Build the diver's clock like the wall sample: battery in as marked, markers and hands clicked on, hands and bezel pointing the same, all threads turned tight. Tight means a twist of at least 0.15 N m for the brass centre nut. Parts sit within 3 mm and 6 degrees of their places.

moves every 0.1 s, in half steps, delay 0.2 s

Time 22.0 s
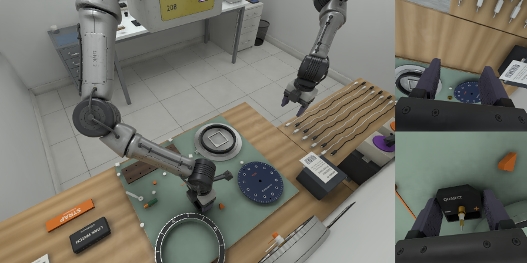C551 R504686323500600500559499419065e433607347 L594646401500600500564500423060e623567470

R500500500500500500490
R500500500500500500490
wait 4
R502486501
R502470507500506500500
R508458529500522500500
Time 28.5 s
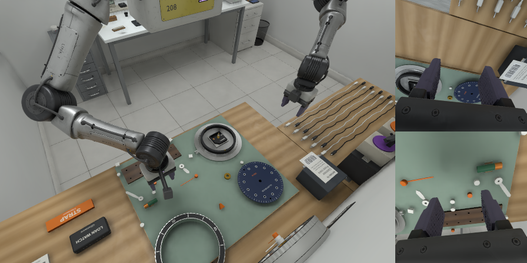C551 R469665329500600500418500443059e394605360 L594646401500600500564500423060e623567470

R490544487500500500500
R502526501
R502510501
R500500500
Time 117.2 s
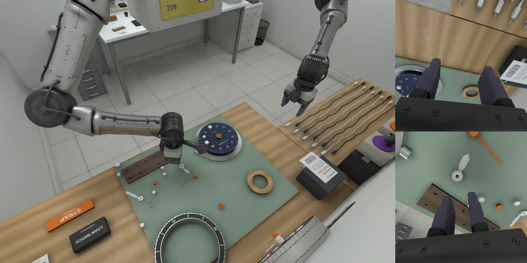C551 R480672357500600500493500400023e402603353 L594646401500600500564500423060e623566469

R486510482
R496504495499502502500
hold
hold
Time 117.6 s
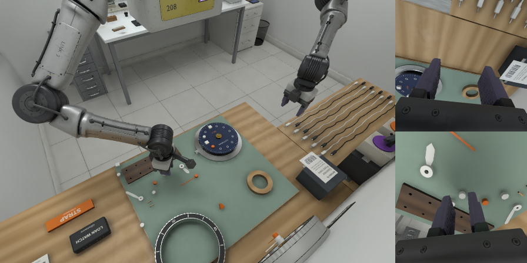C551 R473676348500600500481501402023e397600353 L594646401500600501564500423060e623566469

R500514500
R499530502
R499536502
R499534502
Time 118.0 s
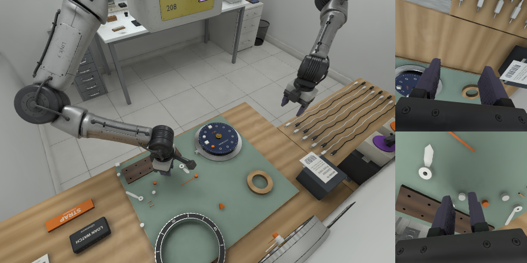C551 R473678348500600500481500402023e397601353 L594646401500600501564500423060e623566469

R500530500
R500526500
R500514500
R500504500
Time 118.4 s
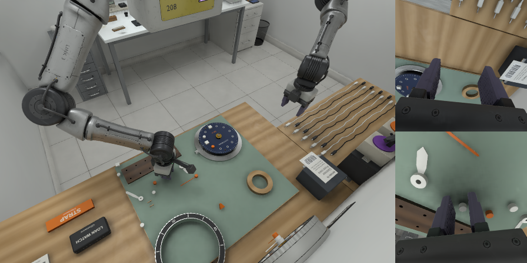C551 R473685348500600500481500402023e399604355 L594646401500600501564500423060e623566469

hold
R500500500498500499477
hold
R500500500500500500500
hold
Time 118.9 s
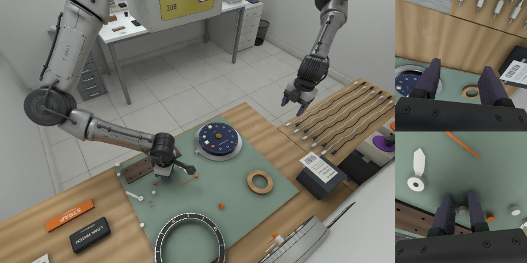C551 R473686348500600500481500402023e399605356 L594646401500600501564500423060e623566469

hold
hold
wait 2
R502484501
R505468506500502500500
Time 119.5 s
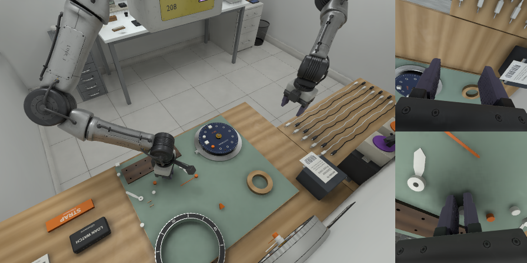C551 R473686348500600500481500402011e399605356 L594646401500600501564500423060e623566469

R522454527500508500500
R542452551500516500500e517508498
R562456574500522500500
R572464584500526500500
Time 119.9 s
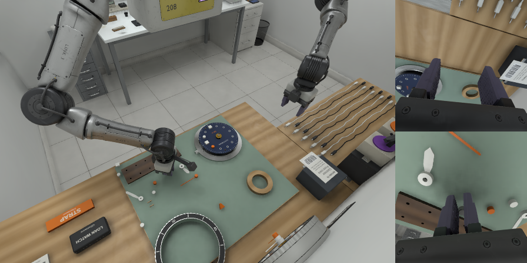C551 R474681350500600500479500402011e399604355 L594646401500600500564500423060e623566469

R576480592502528501500
R579494594502530501500
R579502594500530500500
R578506593500528500500
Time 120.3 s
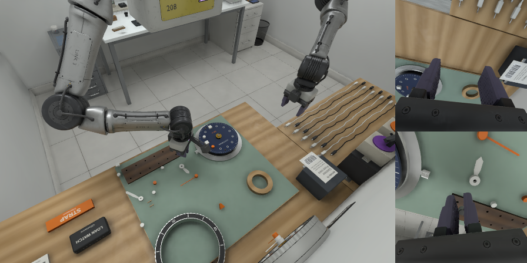C551 R489673367500600500461500408011e409612358 L594646401500600501564500423060e623566469

R571512585501526498500
R562516574501524498500e564538548
R545516554500518500500
R529510534500510500500
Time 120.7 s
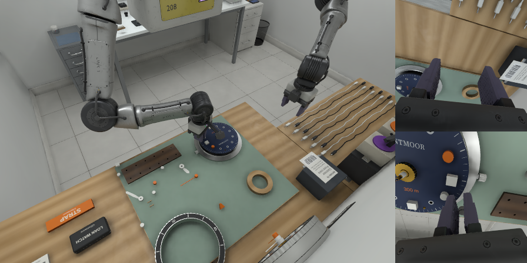C551 R505674387500600500443500418011e425624369 L594646401500600501564500423060e623566469

R514506518500506500500
hold
hold
hold
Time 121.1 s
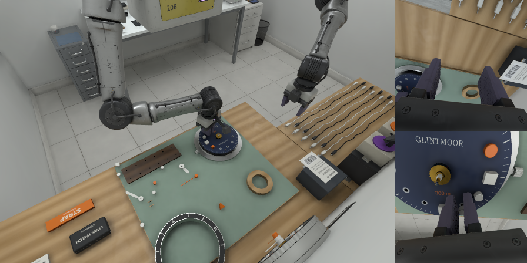C551 R512677395500600500435500424011e433628376 L594646401500600501564500423060e623566469

hold
R500504500
R500508500
R500510500
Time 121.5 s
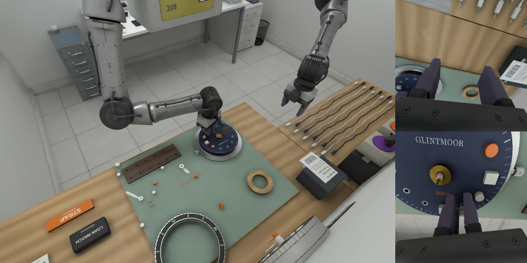C551 R512677395500600500435500424011e433628376 L594646401500600501564500423060e623566469

R500506500
R500504500
R500504500
hold
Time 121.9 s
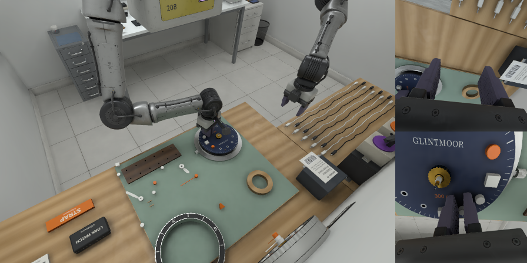C551 R512678395500600500435500424011e433629376 L594646401500600501564500423060e623566469

hold
R500510500
R500516500
R500524500
R500530500498500499500
hold
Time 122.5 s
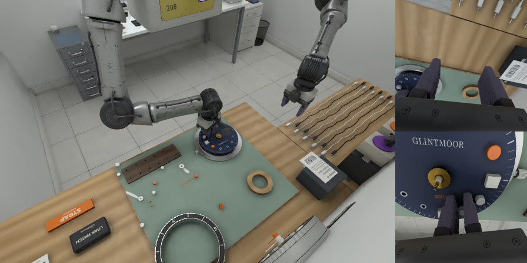C551 R512679395500600501435500424011e433629376 L594646401500600500564500423060e623566469

hold
R502500501500500500500
hold
hold
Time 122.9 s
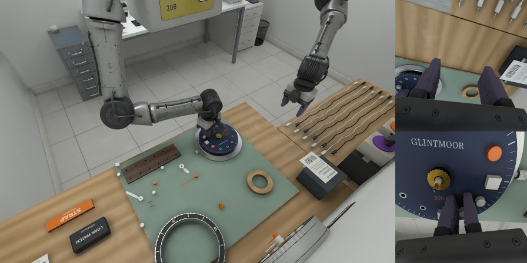C551 R512679395500600500435500424012e433629376 L594646401500600501564500423060e623566469

hold
hold
R502490501
R502482501
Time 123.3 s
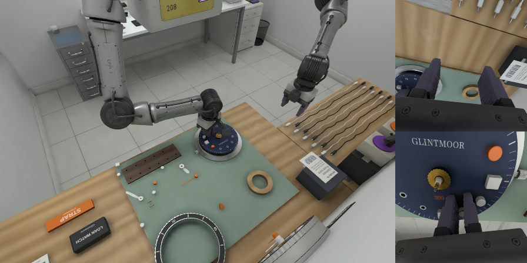C551 R512679395500600500435500424011e433629376 L594646401500600501564500423060e623566469

R494478505
R486480509
R486494509
R491506508
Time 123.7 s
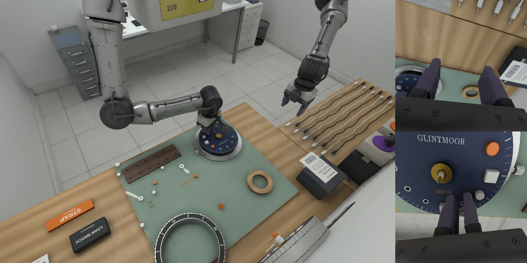C551 R511676396500600500435500424011e433629376 L594646401500600501564500423060e623566469

R496508505
hold
R500506500
R500510500
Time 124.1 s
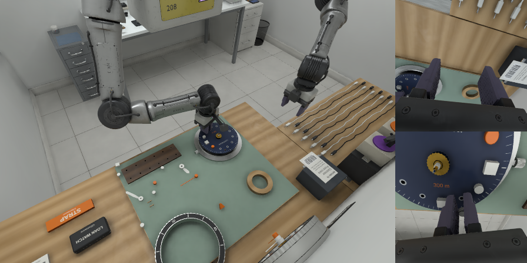C551 R510676397500600500435500424011e431629377 L594646401500600501564500423060e623566469

R500514500
R500516500
R500516500
R500516500
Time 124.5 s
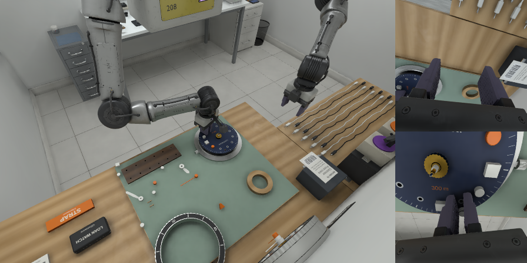C551 R510678397500600500435500424011e431629377 L594646401500600501564500423060e623566469

hold
R500514500
R500502500
R500490500
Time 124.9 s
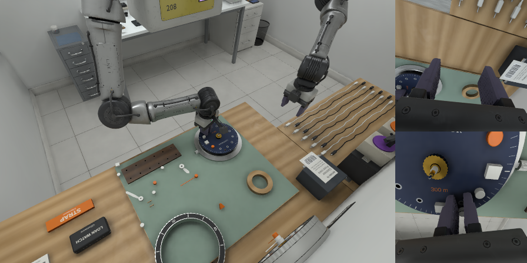C551 R510679397499600501435500424011e431629377 L594646401500600500564500423060e623566469

R500488500
hold
hold
hold
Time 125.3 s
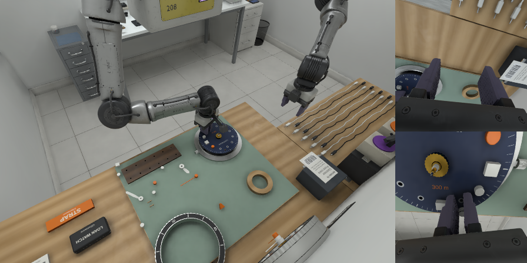C551 R510677397500600500435500424011e431629377 L594646401500600501564500423060e623566469

R500496500
R500492500498500499500
R500492500
R500498500
R500504500
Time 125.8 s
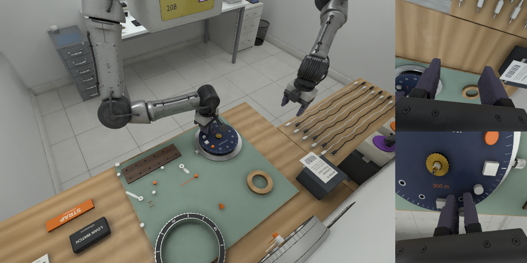C551 R510676397500600500435500424011e430629377 L594646401500600501564500423060e623566469

R500510500
R500516500
R500520500
R500522500
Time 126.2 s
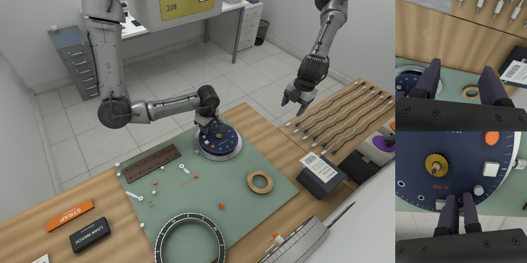C551 R510677397500600499435500424011e430629377 L594646401500600501564500423060e623566469

R500522500
R500524500
R499520502
R499504502
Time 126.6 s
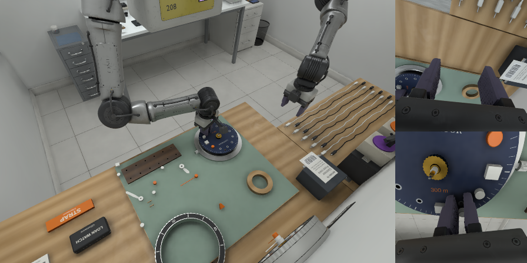C551 R510679397500600500435500424012e431629378 L594646401500600500564500423060e623566469

R499490502
R500486500
hold
hold
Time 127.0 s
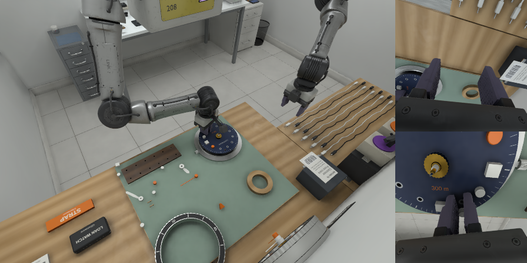C551 R510678398500600500435500424011e430629378 L594646401500600501564500423060e623566469

hold
R509500494e509494492
R518502486
R515504486
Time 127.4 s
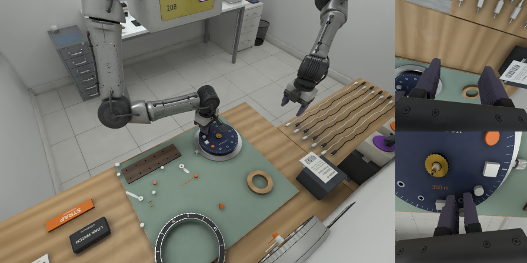C551 R510677397500600499435500424011e430629377 L594646401500600501564500423060e623566469

R504506495
R497506500
R499506502
R500506500
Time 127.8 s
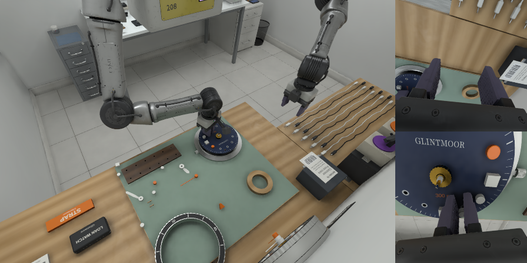C551 R512678395500600500435500424011e433628376 L594646401500600501564500423060e623566469

R500504500
R500504500
hold
R500502500
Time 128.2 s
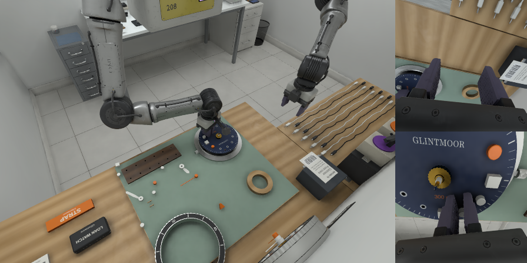C551 R512679395500600499435500424011e433629377 L594646401500600501564500423060e623566469

hold
hold
R500500500500500500510
R500500500500500500506
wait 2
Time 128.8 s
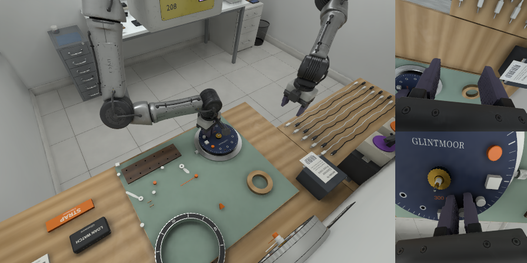C551 R512679395500600500435500424011e432629377 L594646401500600501564500423060e623566469

hold
hold
hold
hold
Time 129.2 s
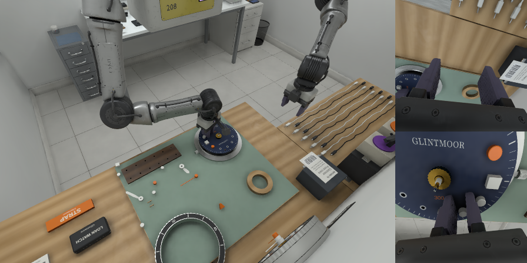C551 R512679395500600500435500424017e432629377 L594646401500600501564500423060e623566469

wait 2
R500490500
R499482502
R494478505
R488480509
R488492509502500501500
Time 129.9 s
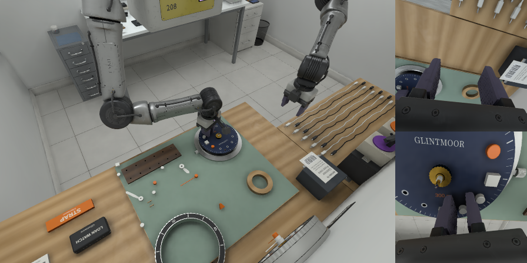C551 R512677395500600500435500424017e432628376 L594646401500600501564500423060e623566469

R491506508
hold
hold
hold
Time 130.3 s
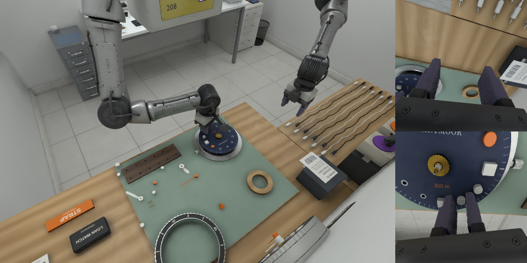C551 R510676397500600500435500424017e431629377 L594646401500600501564500423060e623566469

R500500500500500500489
hold
hold
hold
hold
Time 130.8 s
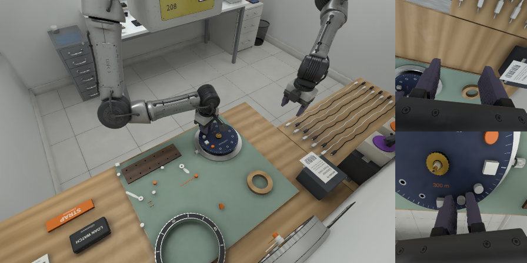C551 R510676397500600500435500424017e431629377 L594646401500600501564500423060e623566469

hold
R500502500
R500506500
R500512500
R500516500
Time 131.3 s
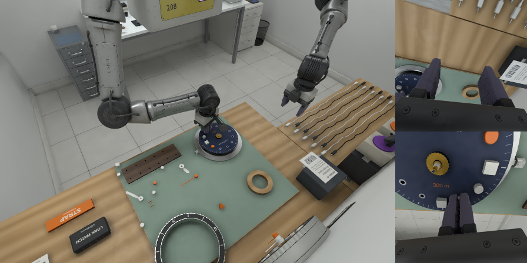C551 R510676397500600500435500424003e431629377 L594646401500600501564500423060e623566469

R500518500
R500526500
R500528500
hold
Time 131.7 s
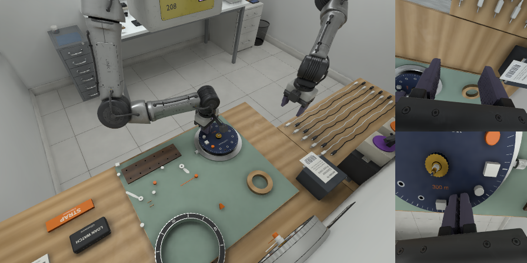C551 R510677397500600500435500424003e431629377 L594646401500600501564500423060e623566469

R500520500
R500506500
R500500500
R500498500
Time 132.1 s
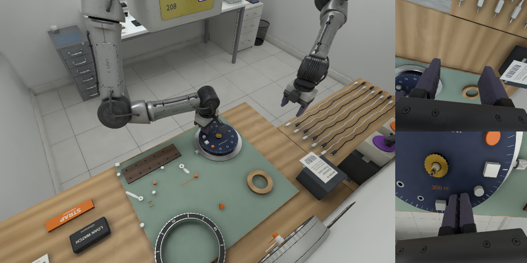C551 R510677397500600500435500424003e431629377 L594646401500600501564500423060e623566469

hold
hold
hold
R497484498500500500522
R489468494500502500500
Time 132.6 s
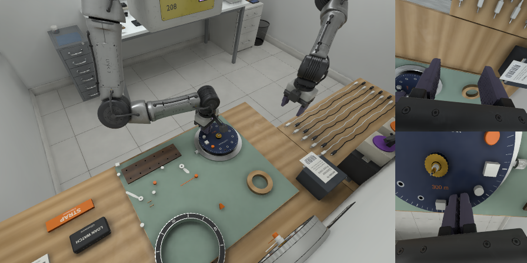C551 R510677397500600500435500424003e430629377 L594646401500600501564500423060e623566469

R456468479500508500500
R419478465500514500500e416476475
R392484454500516500500
R386486449500518500500
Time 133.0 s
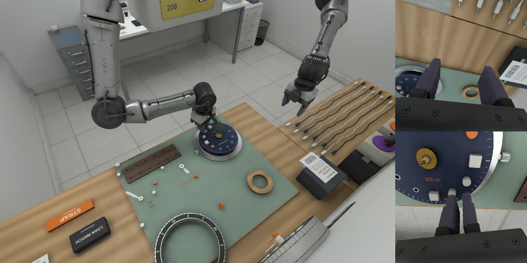C551 R504672394500600500432500427014e426628376 L594646401500600501564500423060e623566469

R382492447500520500500
R382496447500518500500
R380498447500518500500
R381500449500520500500e395408484
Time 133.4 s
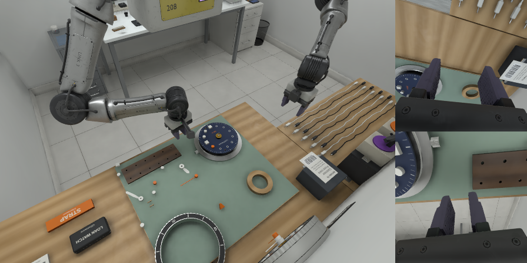C551 R479669384500600500423500437025e402618371 L594646401500600501564500423060e623566469

R382502447500520500500
R382504447500518500500
R382512447500518500500
R384520448499518502500
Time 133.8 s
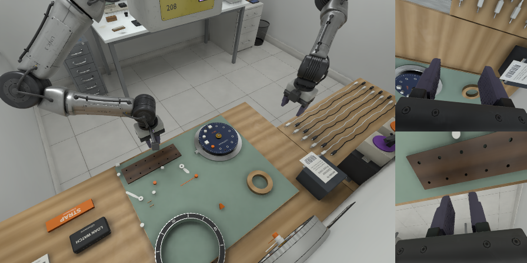C551 R457669374501600500415501447025e379599367 L594646401500600500564500423060e623566469

R393526453500518500500
R406528459500516500500
R428522469500512500500
R454514478500508500500
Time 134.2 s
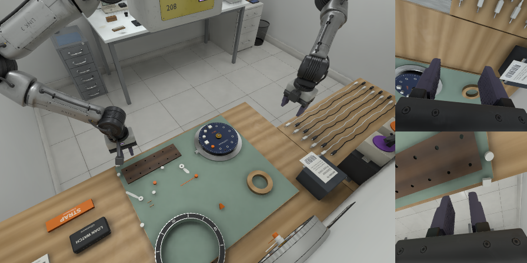C551 R430673362501600500409501460025e366579366 L594646401500600501564500423060e623566469

R478508489
hold
hold
hold
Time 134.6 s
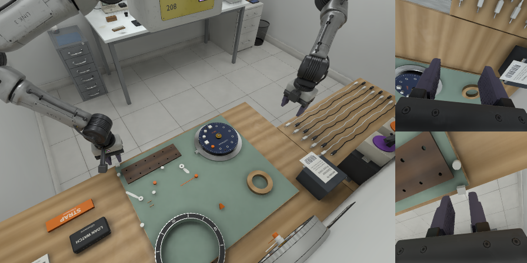C551 R422676358501600500407501464025e364573365 L594646401500600501564500423060e623566469

R500514500
R500530500499498502500
R499536502
R499534502
R500530500
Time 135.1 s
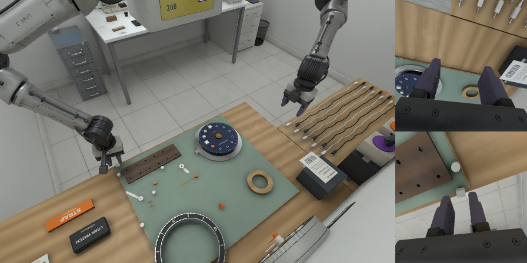C551 R422679358500600500407500464025e364576366 L594646401500600501564500423060e623566469

R500526500
R502516501
hold
hold
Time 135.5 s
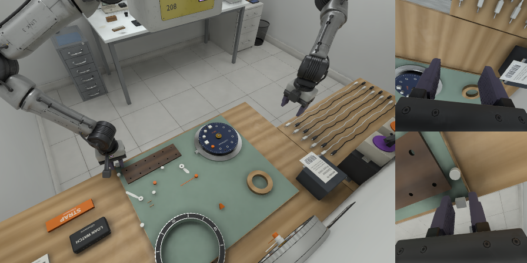C551 R422686358500600500407500463025e365581368 L594646401500600501564500423060e623566469

R500500500500500500475
R500500500
hold
hold
hold
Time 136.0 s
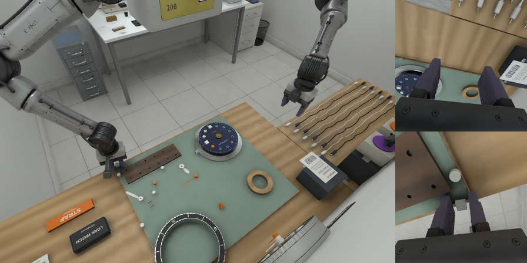C551 R422687358500600500407500463025e366582368 L594646401500600501564500423060e623566469

hold
hold
hold
R500482500
R502462501
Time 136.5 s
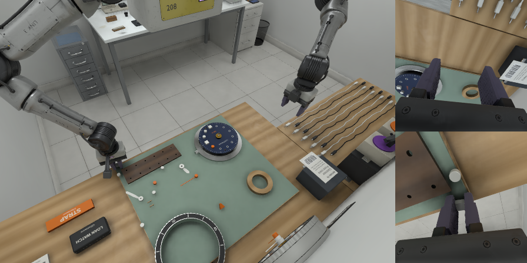C551 R422687358500600500407500463014e366582368 L594646401500600501564500423060e623566469

R509436502
R524422508
R562438521500496500500
R599468534500494500500
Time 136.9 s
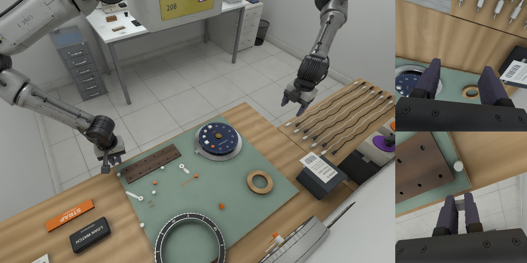C551 R423677358500600499407500463014e364576366 L594646401500600501564500423060e623566469

R622490544502494501500e546598505
R624496545500494500500
R622498541500492500500
R620502543500492500500
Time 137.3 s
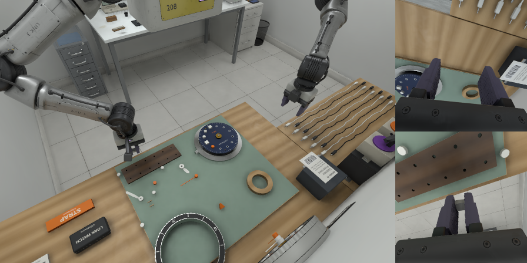C551 R440670365499600500408499460014e369585366 L594646401500600501564500423060e623566469

R622502544501494498500
R622500544501494498500
R620500543500494500500
R620500543500492500500e617568510
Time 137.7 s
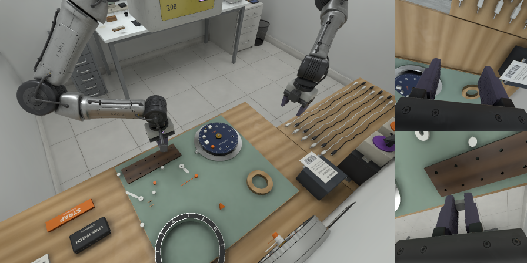C551 R469670375500600500411500455014e386607369 L594646401500600501564500423060e623566469

R620500543500492500500e620556510
R619500541500494500500e621548515
R618500543500494500500e622540521
R619500544500494500500e622530524
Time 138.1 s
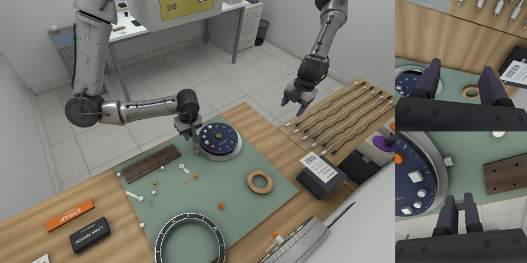C551 R495670384500600500413500450014e411622372 L594646401500600501564500423060e623566469

R620500543500494500500e624520525
R619500541501494498500
R608508539501494498500
R592518534498494499500
